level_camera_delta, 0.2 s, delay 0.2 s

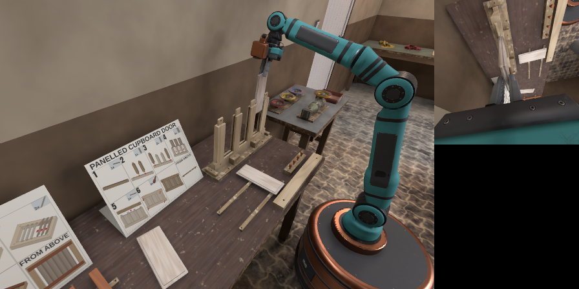R 232 358 1104, -22 94 -27, 77 -1 -64, 11. Base. Camera 774, 2 58 82, 100 -3 0

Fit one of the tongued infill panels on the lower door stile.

R501608500500500500489 B500500500
